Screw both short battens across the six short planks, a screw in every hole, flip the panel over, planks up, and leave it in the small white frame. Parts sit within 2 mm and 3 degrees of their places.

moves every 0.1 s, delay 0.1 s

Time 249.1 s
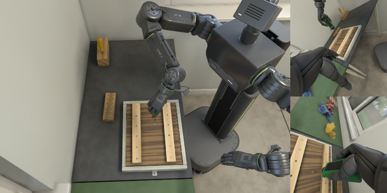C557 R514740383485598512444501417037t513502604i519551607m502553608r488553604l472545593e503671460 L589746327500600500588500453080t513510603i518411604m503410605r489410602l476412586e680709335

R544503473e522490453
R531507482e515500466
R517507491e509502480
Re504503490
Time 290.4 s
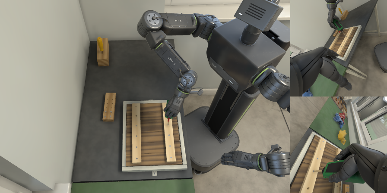C557 R529752389480598509461501408038t511500604i520548607m502551608r488553603l472546593e501678459 L590746328500600500588500453080t513510603i518411604m503410605r489410602l476412586e680709334

R501497501
R501492502
R499486502
R490480505
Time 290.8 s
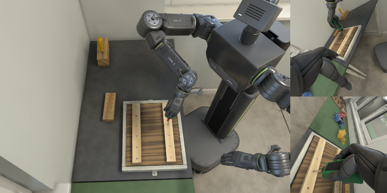C557 R529751389480598510460501408037t516502604i520551607m502552608r488552603l473544593e501677459 L589746327500600500588500453080t513510603i518411604m503410605r489410602l476412586e680709334

R477478508
R458483513e495491540
R441490518e493498550
R431495521e494502552
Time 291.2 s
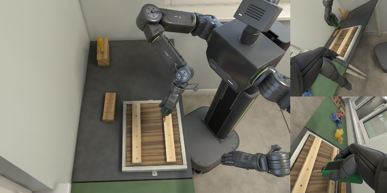C557 R521746391481598510460501408037t517502604i520551608m502552608r488551603l473544593e500674466 L590746327500600500588500453080t513510603i518411604m503410605r489410602l476412586e680709334

R426497522e496505550
R426498522e498507545
R426498522e500507538
R426498522e501507532
